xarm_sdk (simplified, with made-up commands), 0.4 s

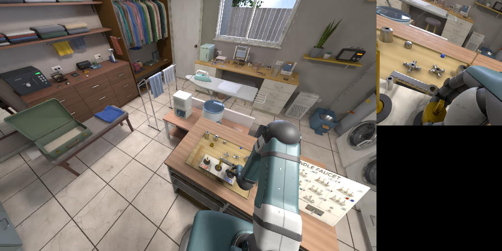R 480 30 81, 14 32 -94, 91 -42 -1, 27, tips 16 24 124, 24 65 125, 7 67 126. Base. Camera 17 199 941, 66 22 -72, 32 -95 0
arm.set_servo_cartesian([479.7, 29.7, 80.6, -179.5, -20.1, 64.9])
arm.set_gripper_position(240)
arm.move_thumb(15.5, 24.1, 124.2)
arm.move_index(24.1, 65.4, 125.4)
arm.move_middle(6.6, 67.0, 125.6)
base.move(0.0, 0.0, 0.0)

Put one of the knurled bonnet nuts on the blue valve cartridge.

arm.set_servo_cartesian([479.4, 29.1, 82.7, -179.7, -17.6, 68.0])
arm.set_gripper_position(399)
arm.move_thumb(15.3, 13.1, 124.5)
arm.move_index(24.2, 79.1, 125.6)
arm.move_middle(6.7, 79.9, 126.0)
